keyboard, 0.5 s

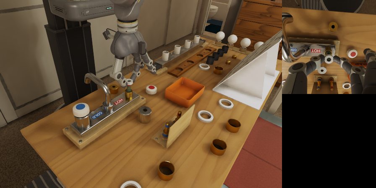R -27 356 563, 2 100 3, 65 -4 76, 22, tips 0 -24 175, 30 107 170, 0 22 178, -30 106 172. Base. Camera 468, 3 60 80, 100 -4 0

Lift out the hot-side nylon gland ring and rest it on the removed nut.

> a42 r3 w50 x15 index 0 -8 4 middle 0 -1 -1
